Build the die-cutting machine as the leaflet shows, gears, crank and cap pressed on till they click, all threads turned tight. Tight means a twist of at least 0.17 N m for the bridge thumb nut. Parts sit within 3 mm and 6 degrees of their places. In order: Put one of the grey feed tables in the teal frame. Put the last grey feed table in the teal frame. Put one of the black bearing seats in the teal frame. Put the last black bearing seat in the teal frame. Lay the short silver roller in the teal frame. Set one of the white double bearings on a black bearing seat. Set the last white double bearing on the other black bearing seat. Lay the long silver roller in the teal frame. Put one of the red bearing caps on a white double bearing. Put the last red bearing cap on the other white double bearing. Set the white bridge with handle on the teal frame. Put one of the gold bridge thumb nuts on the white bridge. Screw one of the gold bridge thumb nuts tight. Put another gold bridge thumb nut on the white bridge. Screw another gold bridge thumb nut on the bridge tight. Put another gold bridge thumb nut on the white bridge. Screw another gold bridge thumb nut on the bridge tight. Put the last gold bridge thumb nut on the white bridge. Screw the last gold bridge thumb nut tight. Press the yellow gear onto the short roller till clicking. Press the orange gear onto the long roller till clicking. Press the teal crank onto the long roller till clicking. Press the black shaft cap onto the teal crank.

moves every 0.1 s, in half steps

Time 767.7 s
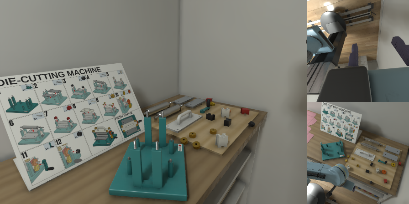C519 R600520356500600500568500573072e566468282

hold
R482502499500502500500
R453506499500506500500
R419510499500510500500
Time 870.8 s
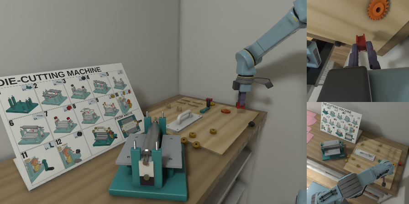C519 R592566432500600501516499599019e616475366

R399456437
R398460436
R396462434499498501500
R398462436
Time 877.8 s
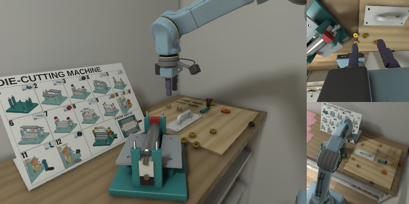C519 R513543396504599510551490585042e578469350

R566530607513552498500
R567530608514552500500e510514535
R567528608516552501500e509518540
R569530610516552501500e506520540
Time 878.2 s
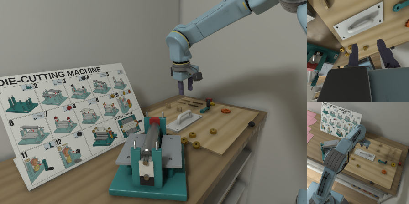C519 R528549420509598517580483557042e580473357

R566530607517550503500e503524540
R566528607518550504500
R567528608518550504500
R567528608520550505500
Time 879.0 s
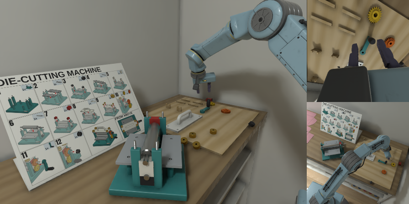C519 R558562468519592533597487480042e580489379

R563530604521546510500e509562559
R562532600521544510500
R554534587518538510500
R537536562513524507500
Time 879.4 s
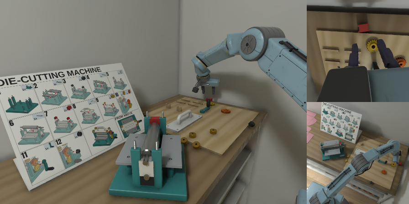C519 R570569488524589539586499450042e582504391

R523536539509514503500
R509522517504506501500
R501508504
hold
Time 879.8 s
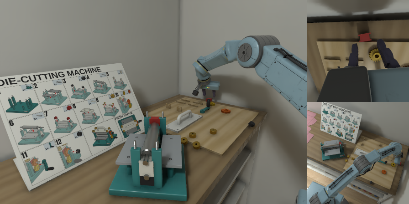C519 R572573492525588540584501446042e582509395

hold
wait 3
R504516507500502500500
R509532514
R510538515499502499500
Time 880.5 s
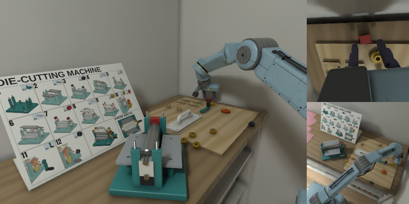C519 R573577493525588540584501445042e582512397

R509532514
R507524510
R509516506
R504508501
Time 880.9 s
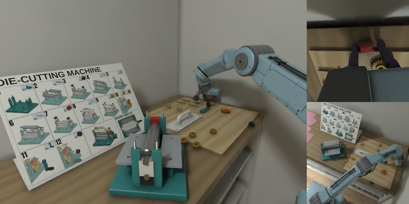C519 R575582496526588540584500445042e582517399

hold
R500500500
R500500500500500500483
R500500500
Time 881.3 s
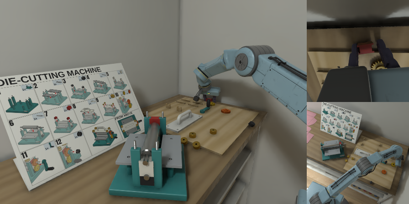C519 R575582496526588540584500445038e582517399

hold
hold
hold
R500500500500500500492
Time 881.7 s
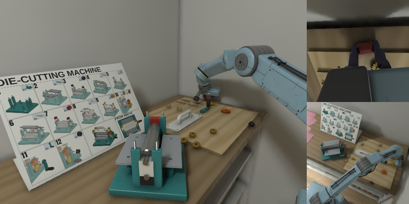C519 R575582496526588539584500445031e582517399

hold
hold
R501476499
R500450494
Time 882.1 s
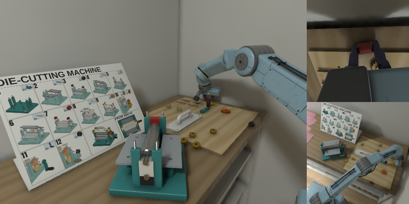C519 R575582496526588539584500445031e583516399

R497430477500502500500
R493426459500506500500
R488434429500510500500
R487456405500514500500e492406431
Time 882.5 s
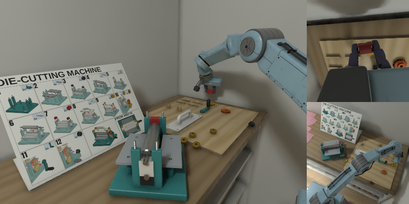C519 R574566486527588539581500442031e582502390

R485478390500516500500e491412424
R484494383497516500500
R482502381497516500500
R483502380499516499500
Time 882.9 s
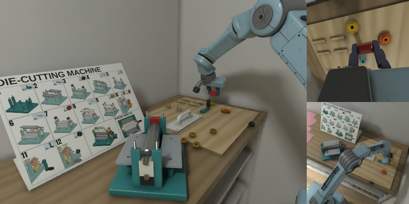C519 R570563462531588535574501433031e579484373

R482506381499516499500
R484508386499516499500
R485516393497516500500
R486524403499514501500
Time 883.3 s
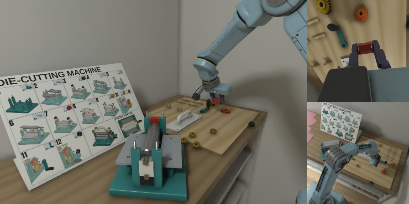C519 R567565436535588531565500424031e576475358

R488542421500510500500
R490554442499508499500e486502494
R494556469e485512513
R500548489
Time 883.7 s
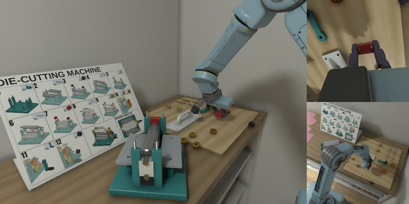C519 R565575423538588528561500420031e573474356

R500528497
R500510500
hold
hold
R500502500
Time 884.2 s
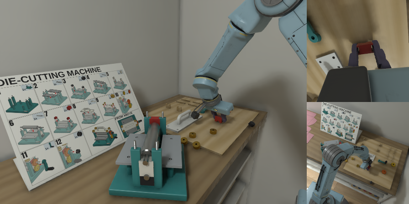C519 R565579423537588528561500421031e571476357

R500504500
R500506500
R500506500
R500506500
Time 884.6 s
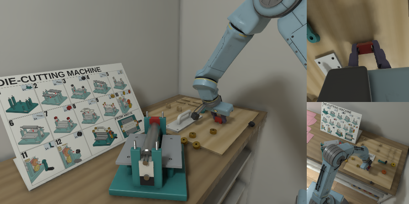C519 R565580423537588528561500421031e571476357

R500506500
R500504500
R500500500
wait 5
R500500500500500500510
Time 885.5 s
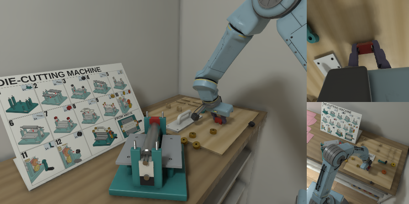C519 R565581423537588528561500421031e570477358

R500500500500500500507
hold
hold
hold
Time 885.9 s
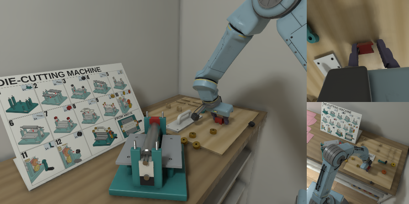C519 R565581423537588528561500421041e570477358

hold
hold
hold
R493484499
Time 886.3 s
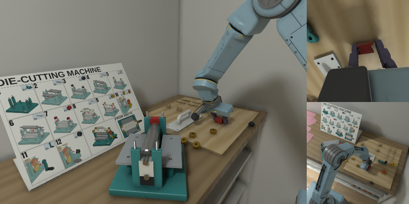C519 R565581423537588528561500421038e570477358

R489468497
R489460494496492501500
R491460492490484501500
R496470493483470500500
